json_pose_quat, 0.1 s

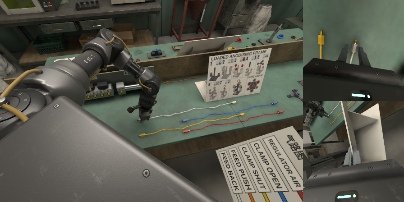R 330 -375 320, 6 62 -79, 53 -69 -50, 3. L 383 291 28, -16 16 -97, 72 70 0, 30. Base. Head 33 55. Camera 111 39 737, 48 31 -82, 54 -84 0
{"right": {"position": [0.330, -0.375, 0.320], "rotation": [0.306, -0.911, -0.252, -0.118], "gripper": 0.003}, "left": {"position": [0.383, 0.291, 0.028], "rotation": [0.106, -0.386, -0.916, -0.044], "gripper": 0.030}, "base": [0.000, 0.000, 0.000], "head": [0.574, 0.961]}

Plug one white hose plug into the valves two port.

{"right": {"rotation": [0.308, -0.910, -0.252, -0.117], "gripper": 0.000}, "left": {"position": [0.383, 0.290, 0.022]}}
